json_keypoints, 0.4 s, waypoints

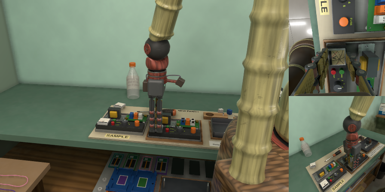R 506 183 941, 0 -1 -100, 92 -38 0, 39. Base. Camera -277 392 1375, 91 -19 -37, -21 -98 -1
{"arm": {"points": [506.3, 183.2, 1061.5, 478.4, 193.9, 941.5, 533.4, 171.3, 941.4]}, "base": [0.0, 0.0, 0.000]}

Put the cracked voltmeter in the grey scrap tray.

{"arm": {"points": [506.1, 182.6, 1072.9, 495.6, 185.8, 952.9, 515.5, 177.6, 952.9]}, "base": [0.1, 0.0, 0.000]}
